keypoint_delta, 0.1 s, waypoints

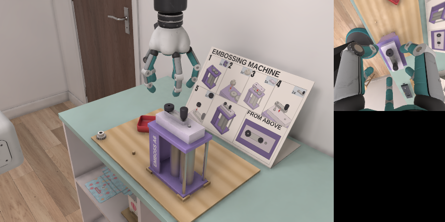R 9 340 709, 0 100 0, 81 0 -59, 89, tips 0 -53 147, 49 -16 147, 31 42 147, -31 43 147, -49 -16 147. Base. Camera 653, 0 52 86, 100 -1 0

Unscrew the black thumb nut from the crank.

R500510500553500508449499490t500514500i485505500m491487500r509487500l515505500 B500500500
